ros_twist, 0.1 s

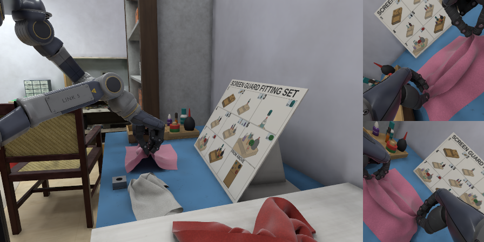R 461 -146 60, 5 1 -100, 98 20 5, 0, tips 15 29 124, 22 43 123, 7 44 124, -10 43 56, -22 41 51. L 460 45 15, 6 -1 -100, -97 22 -6, 6, tips 16 -37 123, 24 -59 125, 6 -59 125, -10 -41 63, -21 -39 57. Base. Camera 363 -831 310, 27 94 -23, 96 -27 0

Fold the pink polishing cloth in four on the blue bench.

right_twist: {linear: {x: 0.000, y: 0.000, z: 0.000}, angular: {x: 0.00, y: 0.00, z: 0.00}}
right_gripper: {position: 0.000}
right_thumb: {thumb_x: 0.000, thumb_y: 0.000, thumb_z: 0.000}
right_index: {index_x: 0.000, index_y: 0.000, index_z: 0.000}
right_middle: {middle_x: 0.000, middle_y: 0.000, middle_z: 0.000}
right_ring: {ring_x: 0.000, ring_y: 0.000, ring_z: 0.000}
right_little: {little_x: 0.000, little_y: 0.000, little_z: 0.000}
left_twist: {linear: {x: -0.008, y: -0.001, z: 0.003}, angular: {x: 0.00, y: 0.00, z: 0.00}}
left_gripper: {position: 0.020}
left_thumb: {thumb_x: 0.000, thumb_y: 0.000, thumb_z: 0.000}
left_index: {index_x: 0.000, index_y: 0.000, index_z: 0.000}
left_middle: {middle_x: 0.003, middle_y: 0.010, middle_z: -0.002}
left_ring: {ring_x: 0.001, ring_y: 0.012, ring_z: 0.016}
left_little: {little_x: 0.000, little_y: 0.000, little_z: 0.000}
cmd_vel: {linear: {x: 0.000, y: 0.000}, angular: {z: 0.00}}
